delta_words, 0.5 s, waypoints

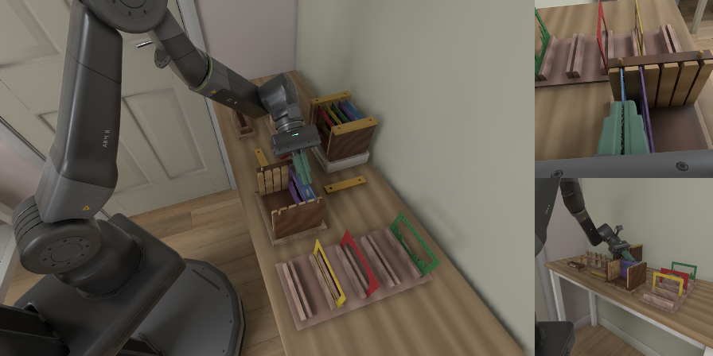R 65 463 365, 25 56 -79, -96 0 -30, 1. Camera 576, -5 78 63, 100 6 0

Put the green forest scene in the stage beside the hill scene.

R left 1 up 4 tipaway 0 open 14
